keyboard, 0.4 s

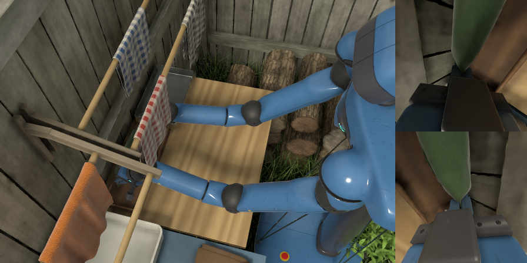R -299 1319 850, -62 77 18, -74 -64 21, 8. L -368 1319 614, -62 77 17, 74 64 -21, 7. Base. Camera 1423, -4 85 53, 100 5 0

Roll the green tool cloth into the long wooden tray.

R> a4 f13 s1 x1 L> a4 f14 x2
